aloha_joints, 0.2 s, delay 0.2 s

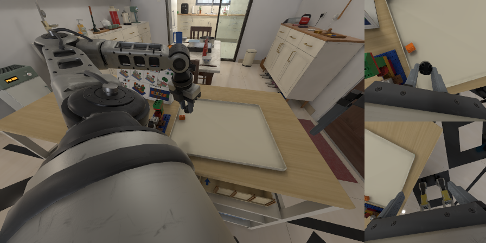R joints 111 9 -88 86 -69 96 -102, 402 27 263, 0 0 -100, 0 -100 0, 110. L joints 73 108 -74 134 84 -78 49, 288 419 130, 20 8 -98, 37 -93 0, 30. Torso joints 372. Base. Head 62 44. Camera 79 72 448, 34 63 -70, 88 -47 0
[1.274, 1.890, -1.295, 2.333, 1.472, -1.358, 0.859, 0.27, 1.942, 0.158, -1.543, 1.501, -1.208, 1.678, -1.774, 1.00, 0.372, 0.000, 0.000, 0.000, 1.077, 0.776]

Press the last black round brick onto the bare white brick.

[1.298, 2.320, -1.412, 2.441, 1.488, -1.279, 0.945, 0.01, 1.942, 0.158, -1.544, 1.500, -1.209, 1.678, -1.774, 1.00, 0.372, 0.000, 0.000, 0.000, 1.074, 0.775]
